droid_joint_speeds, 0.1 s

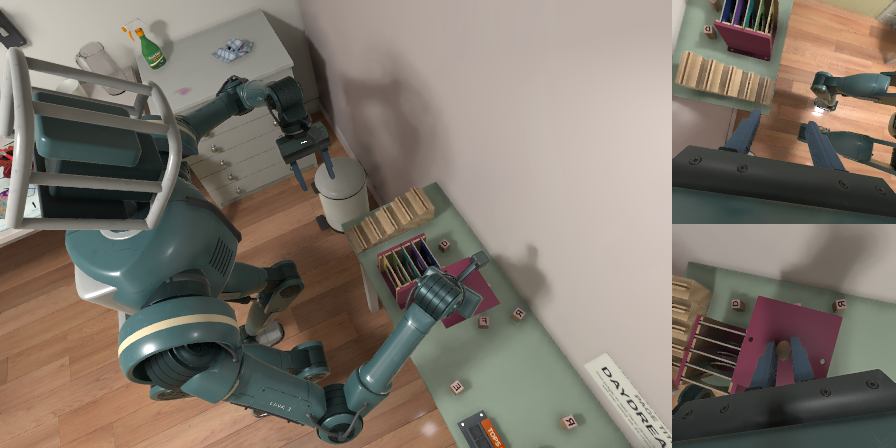R joints 37 27 -16 100 -136 97 -7, 557 -223 140, 43 26 -86, 53 -85 1, 19. L joints 57 46 -42 128 -88 95 -13, 360 116 219, 4 -45 -89, -100 -8 0, 60. Torso joints 271. Base. Camera 311 -484 988, 6 52 -85, 94 -32 -13

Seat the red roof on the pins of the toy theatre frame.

[0.14, 0.05, -0.62, 0.49, 0.06, 0.02, 0.82, 1.00, 0.00, 0.00, 0.00, 0.00, 0.00, 0.00, 0.01, 0.46, -0.001, 0.000, 0.000, 0.00]
